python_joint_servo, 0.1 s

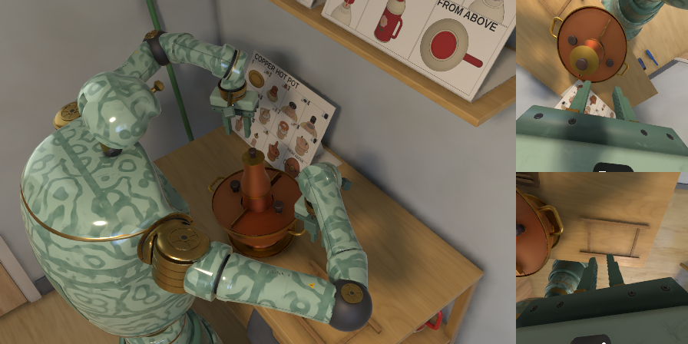R joints 78 54 -76 121 119 -116 -96, 403 -229 248, 1 0 -100, 34 -94 0, 19. L joints 101 28 -77 111 147 -130 -11, 395 90 386, 0 1 -100, -60 80 0, 41. Torso joints 370. Base. Camera -120 -834 1309, 36 60 -72, 81 -58 -7
right.servo_j([1.362, 0.947, -1.320, 2.112, 2.085, -2.028, -1.676])
right.gripper.move(0.019)
left.servo_j([1.770, 0.492, -1.343, 1.943, 2.572, -2.263, -0.198])
left.gripper.move(0.041)
torso.move(0.370)
base.move(0.000, 0.000, 0.000)

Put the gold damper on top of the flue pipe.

right.servo_j([1.361, 0.947, -1.320, 2.112, 2.083, -2.028, -1.675])
left.servo_j([1.730, 0.641, -1.316, 2.040, 2.587, -2.293, -0.233])
